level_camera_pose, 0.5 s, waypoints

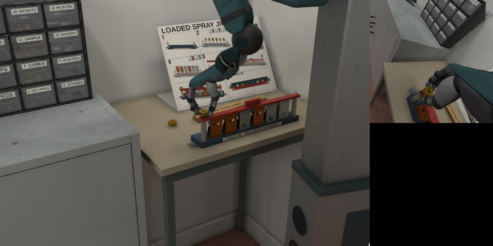R 43 441 1033, 1 100 2, -87 0 49, 20, tips 15 29 124, 24 64 125, 7 64 125. Base. Camera 551, -1 42 91, 100 2 0
R511610508501600502413500549020t500500500i500500500m500500500 B500500500

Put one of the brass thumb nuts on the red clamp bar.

R511610508501600502413500549040t500490500i500509500m500511500
